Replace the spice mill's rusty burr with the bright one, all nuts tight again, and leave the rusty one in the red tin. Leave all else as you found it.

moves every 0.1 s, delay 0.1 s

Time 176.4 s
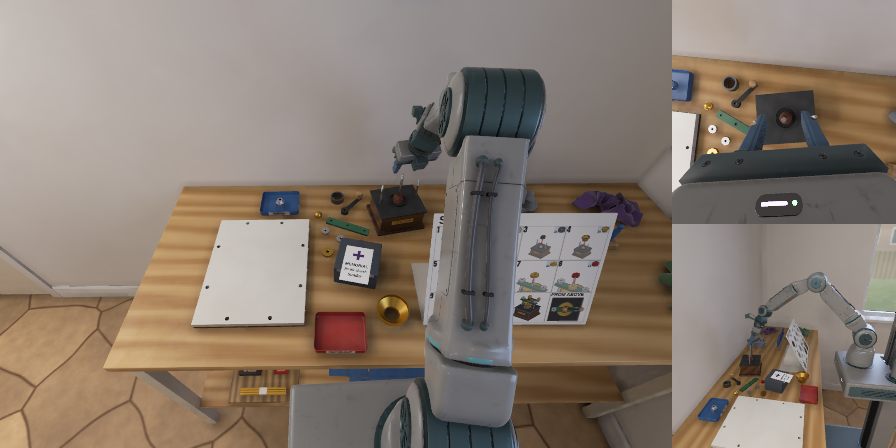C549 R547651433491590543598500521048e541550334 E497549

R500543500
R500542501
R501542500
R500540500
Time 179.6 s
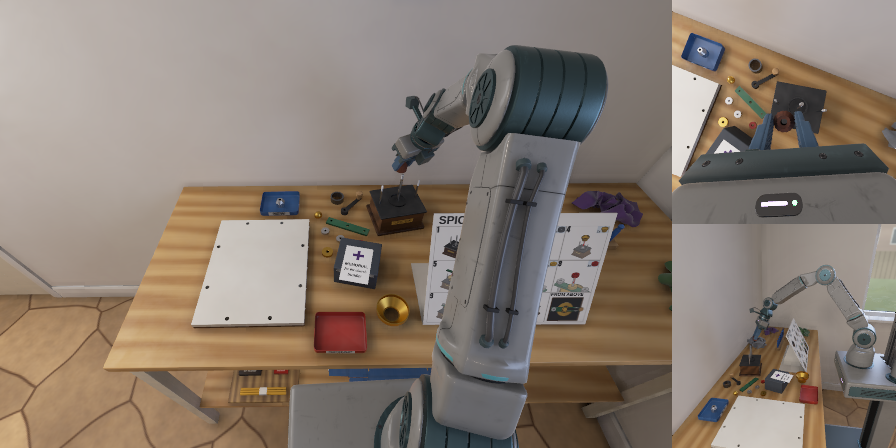C549 R540639420478590537585499552030e546541324 E497549

R465508432499464500500
R466512432499464500500
R467513432500464500500
R467513432499464501500e507492482
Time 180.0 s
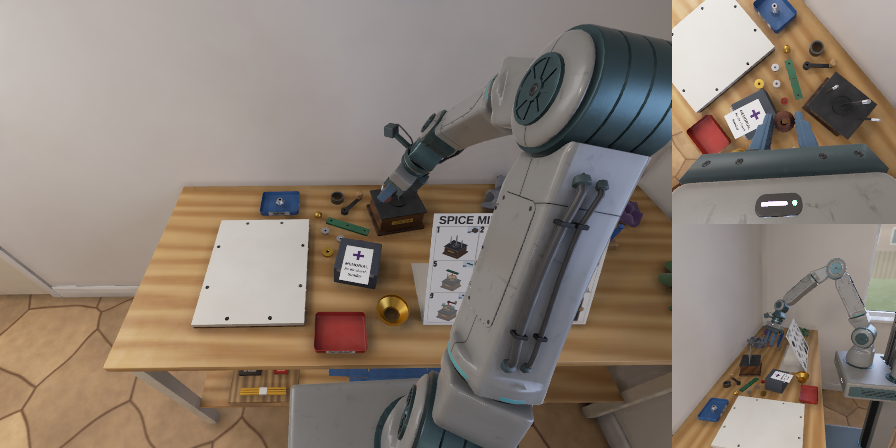C549 R526642393463590522550499586030e550534311 E497549

R468514431499463501500e505494485
R468514431499463500500e501494488
R469514431500464500500
R470518432499464500500
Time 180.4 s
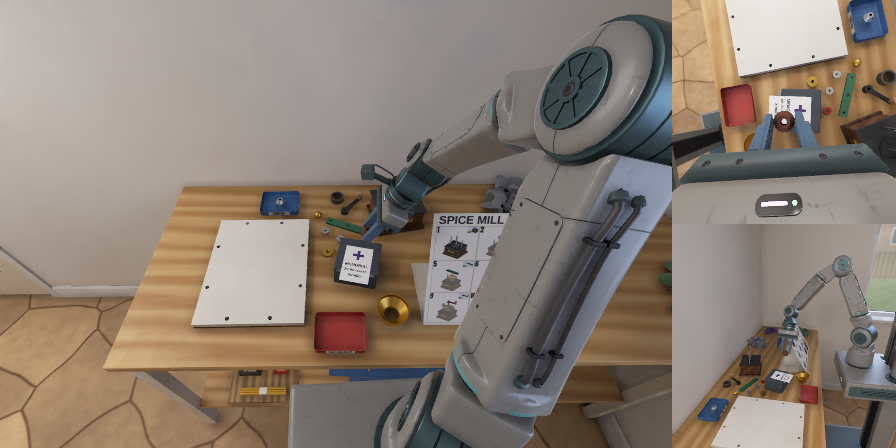C549 R513647365457590501502500600030e552531304 E497549

R472524435499464501500
R475535442499464501500
R479546449499464500500
R485556461499464500500
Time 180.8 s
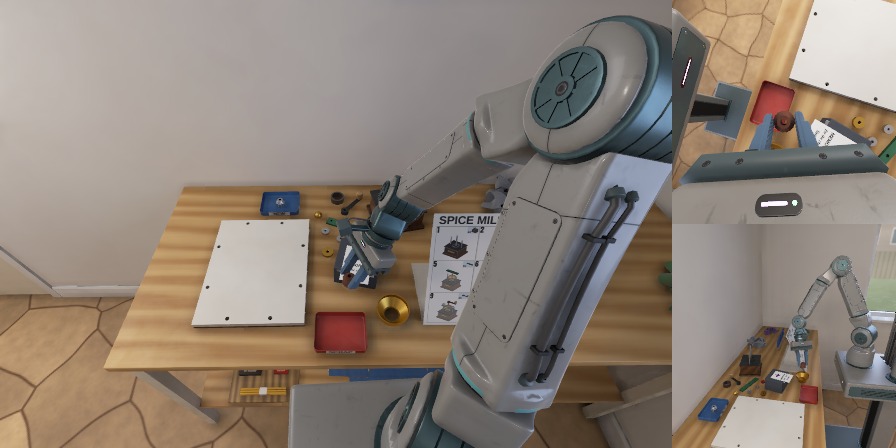C549 R503658341461590480454500589030e551531307 E497549

R491562473500465500500
R497560485500469500500
R500552493500474500500e485543548
R501532498500484500500e490528528
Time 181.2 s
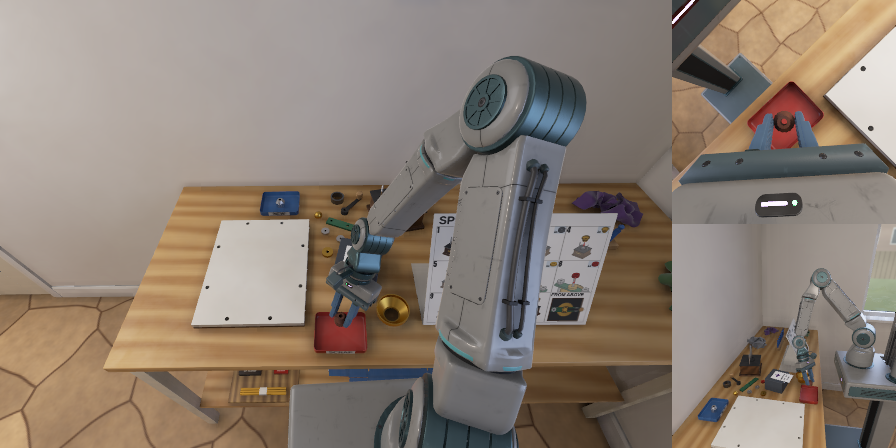C549 R499683330474589464419500559030e548547330 E497549

Re496511510
R501500500501499500500
hold
hold
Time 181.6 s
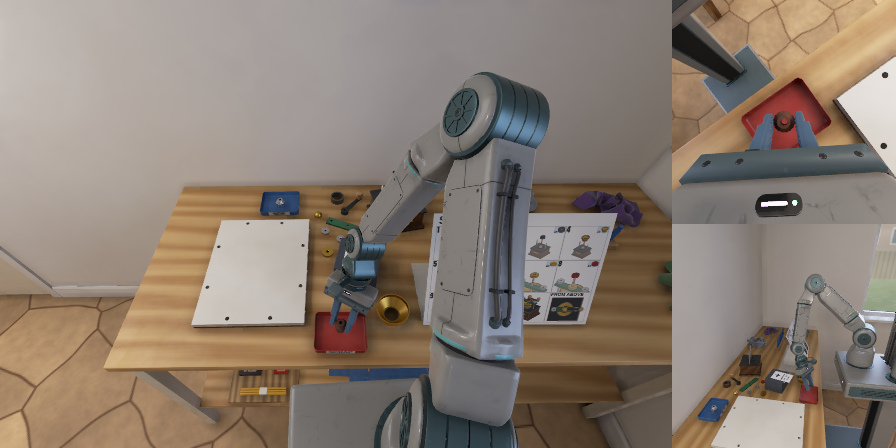C549 R500688330478590462413500550030e545554337 E497549

R500507500
R499516500
R499521500
R500520501
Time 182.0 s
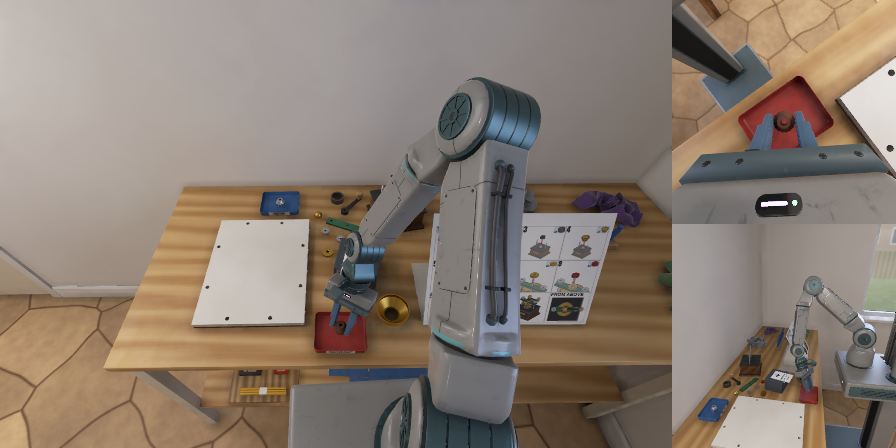C549 R499693330478590462414500550030e545557339 E497549

R500515500
R500511500
R500505500
R501502500
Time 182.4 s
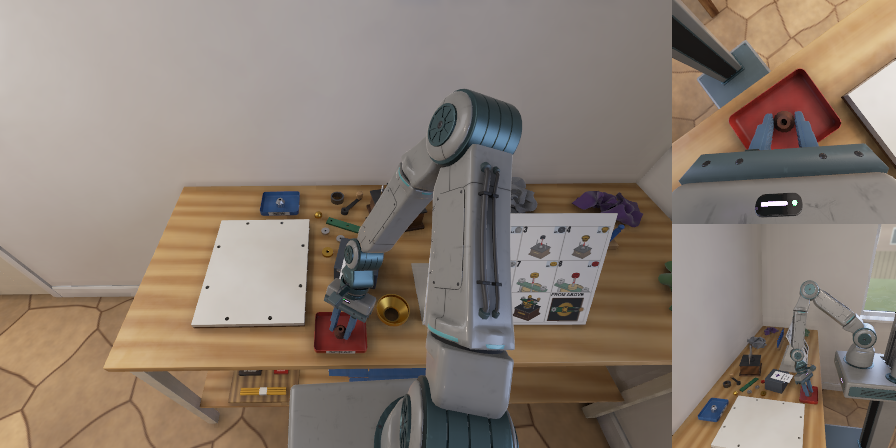C549 R499698330478590462414500550030e543563344 E497549

hold
hold
R500501500
R500500500500500500518
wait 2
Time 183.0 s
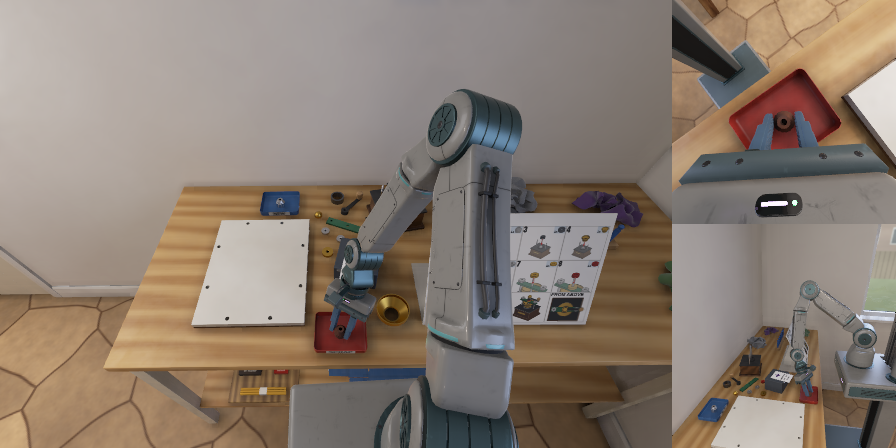C549 R499698330478590461414500550032e543563344 E497549

hold
hold
hold
R501486500
R499471503500502500500
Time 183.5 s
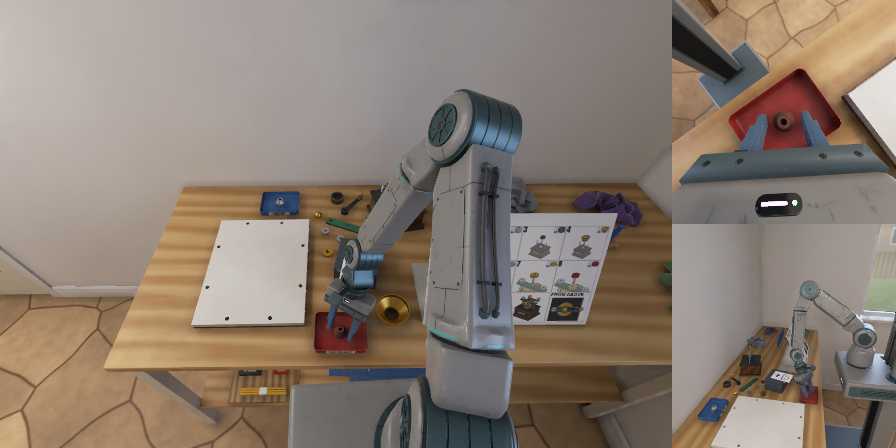C549 R499698330478590461414500550048e544563344 E497549

R491461519501513500500
R481463537500524500500
R474473555500531500500
R470485563500533500500e496502502
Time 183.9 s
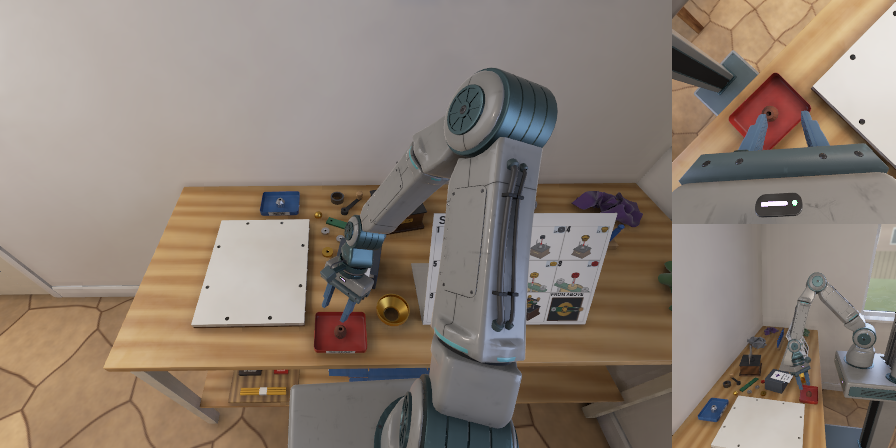C549 R494683340470590468427500568048e546553336 E497549

R468494567500533500500
R468499568500533500500
R469501568500533500500
R469501569501533501500
